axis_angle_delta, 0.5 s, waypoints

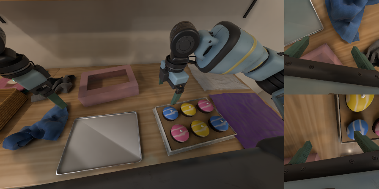R 465 -157 98, 1 1 -100, -99 -16 -1, 110. L 459 285 131, 0 0 -100, 59 80 -1, 110. Base. Head -8 50. Camera 204 -11 406, 64 -9 -77, -14 -99 0

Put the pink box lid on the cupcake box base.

right position: 10.6 6.7 -1.6; rotation: 0.55 -0.82 -0.15 0.1
left position: 7.3 0.3 -4.4; rotation: -0.01 -0.01 -1.00 34.4
base: 0.0 0.0 0.0
head: -0.1 0.0
